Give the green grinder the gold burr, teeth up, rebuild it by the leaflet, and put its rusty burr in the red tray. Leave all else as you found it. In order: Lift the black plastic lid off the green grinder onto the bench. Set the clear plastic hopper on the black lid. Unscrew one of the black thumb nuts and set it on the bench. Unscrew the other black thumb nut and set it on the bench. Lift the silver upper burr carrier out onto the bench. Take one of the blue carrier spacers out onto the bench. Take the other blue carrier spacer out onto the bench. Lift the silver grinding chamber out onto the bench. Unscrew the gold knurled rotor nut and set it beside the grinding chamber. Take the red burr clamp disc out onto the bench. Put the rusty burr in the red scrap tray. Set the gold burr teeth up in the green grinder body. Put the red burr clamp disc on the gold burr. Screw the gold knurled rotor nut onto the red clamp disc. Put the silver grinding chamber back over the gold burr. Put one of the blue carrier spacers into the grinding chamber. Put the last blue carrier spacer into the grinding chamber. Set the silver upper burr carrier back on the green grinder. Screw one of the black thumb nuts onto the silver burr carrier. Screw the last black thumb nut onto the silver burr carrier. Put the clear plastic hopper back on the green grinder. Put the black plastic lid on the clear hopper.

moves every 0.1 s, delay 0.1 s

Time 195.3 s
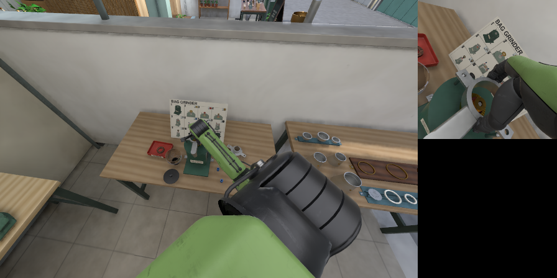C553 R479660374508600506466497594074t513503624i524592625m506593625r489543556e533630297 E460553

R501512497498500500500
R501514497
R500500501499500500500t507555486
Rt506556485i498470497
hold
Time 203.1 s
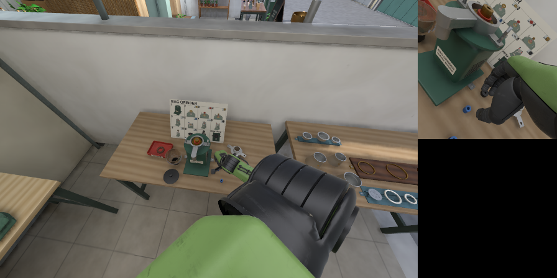C553 R512689342501600501473500596033t515523624i524570626m506571625r490540566e572622269 E460553

R509534479500493501500
R509534479500494501500
R508533481500494500500
R506530486500496500500
R503524493
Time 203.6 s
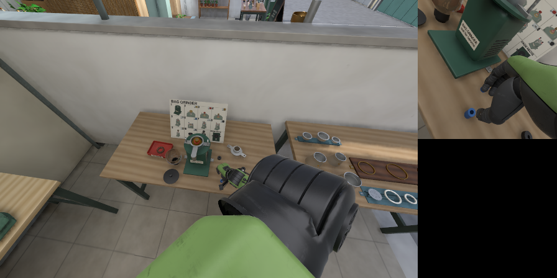C553 R517707332500600500462500592033t515523624i524571625m506571625r490540566e570624261 E460553

R501514498
R500505499500500500500
hold
hold
hold
hold
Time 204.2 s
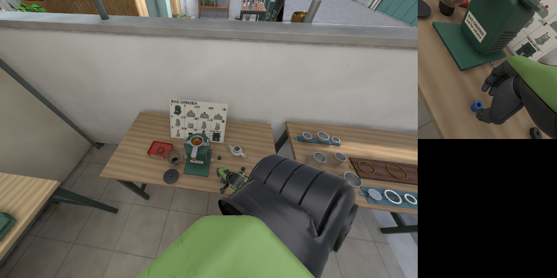C553 R517710331499600500462500592033t515523624i524571625m506571625r490540566e568625261 E460553

R500500501
R501499502
hold
R500500500
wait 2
R499509499
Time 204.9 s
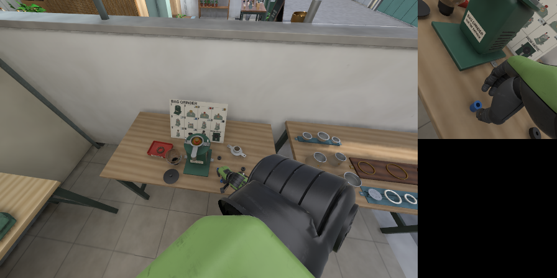C553 R517710332500600500462500592033t515523624i524571625m506571625r490540566e568625261 E460553

R499518498500499500500t500504500i500495500m500496500
R499520499t500505500m500495500
R500517500t500505500i500494500m500495500
R500509500t500504500i500494500m500495500
Rt500504500i500494500m500495500
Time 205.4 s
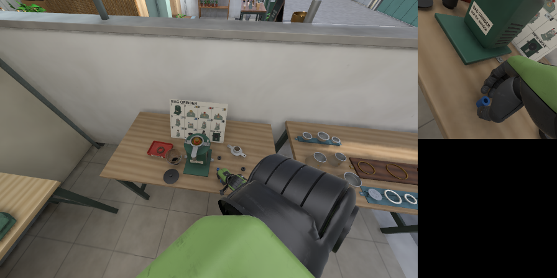C553 R517718331500600500461500592022t515528624i524565626m506566625r490540566e563628261 E460553

Rt500504500i500494500m500495500
R500500500t500504500i500494500m500495500
Rt500504500m500495500
Rt500501500i500498500m500499500
Rt500508497i499497498m500498498r500500499
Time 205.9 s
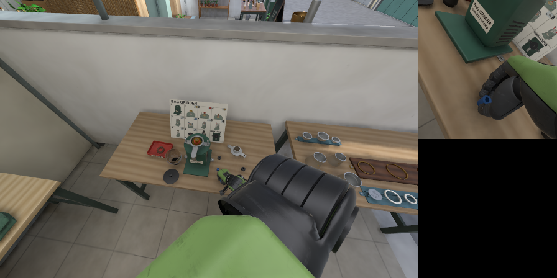C553 R517718331499600500461500592011t515532625i524557626m506559626r490540566e563628261 E460553

Rt501514495i499494497m500495497r500500497
Rt502517494i498492497m500493497
Rt502515495m499493497r500500497
R500498500i498491497m499492497r500500497
R499489501r500500497
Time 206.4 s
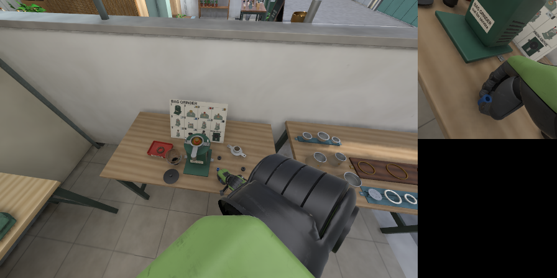C553 R517718331499600500461500592009t515534624i524557625m506559625r490540562e563628261 E460553

R497478502r500500497
R491467507500502500500
R485459512500503500500t502515495r500501497
R482456515500504500500
R480456515500505500500
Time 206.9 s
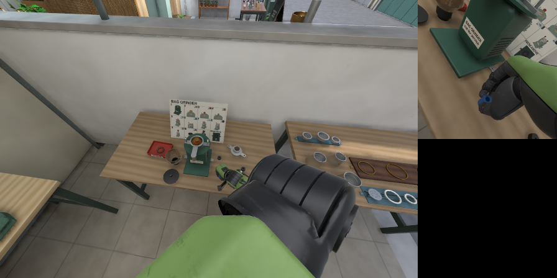C553 R513703335499600500464499593008t515534624i524556625m506558625r490541558e568625263 E460553

R479456516500505500500r499501499
R479456516500505500500
R479456517500506500500
R477458518500506500500
R474461521500505500500
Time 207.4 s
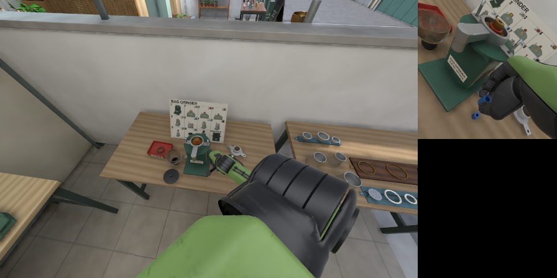C553 R502679344499600501474499596008t515534624i524556625m506558625r489542556e563627272 E460553

R472464523500503500500
R469468525
R467473527500499500500
R464478529500497500500
R463482530501496500500
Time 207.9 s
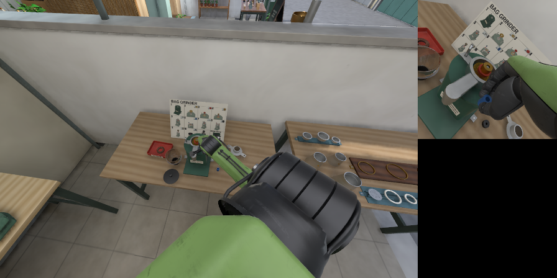C553 R485662358500600501477499597008t515534624i524556625m506558625r489542556e542632286 E460553

R462484531501495500500
R462486531501494500500
R466489527500495500500
R473494522500496500500
R483502514501497501500
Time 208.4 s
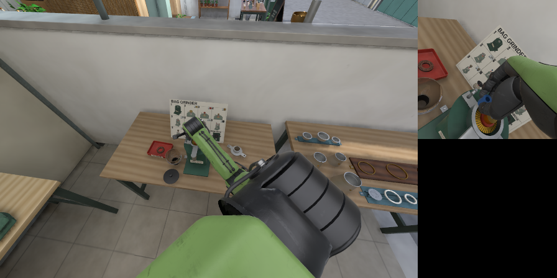C553 R466654373500600501468499595008t515534624i524556625m506558625r489542556e521629299 E460553

R492509507501498501500
R498508502
R499503500
hold
hold
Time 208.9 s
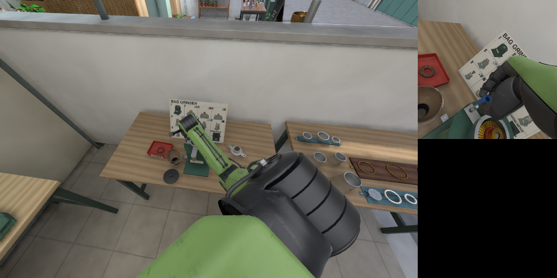C553 R463657377499600502465498594008t515534624i524556625m506558625r489542556e519629300 E460553

hold
R501500499501500501500
R501501499501501502500
R501503499
R500505499
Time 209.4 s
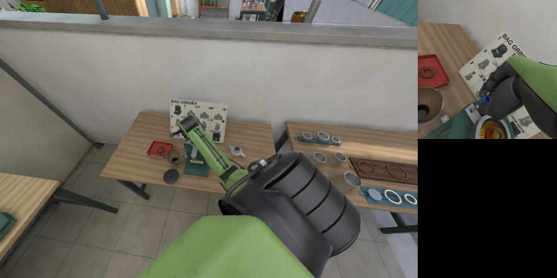C553 R463657376497600503466497594008t515534624i524556625m506558625r489542556e520629299 E460553

R500506500
R500506500
R500506500
R500506500
R500506500500499500500
